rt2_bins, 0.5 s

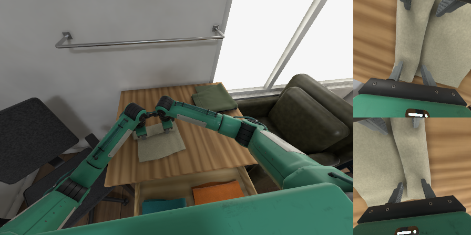R 615 -21 836, 16 2 -99, 98 15 16, 50. L 593 109 835, 16 2 -99, -97 -16 -16, 50. Base. Head -9 49. Camera 133 -11 1475, 65 -10 -75, -15 -99 0

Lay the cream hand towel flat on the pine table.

0 130 128 121 128 128 128 139 130 128 120 128 128 128 139 128 128 128 128 128
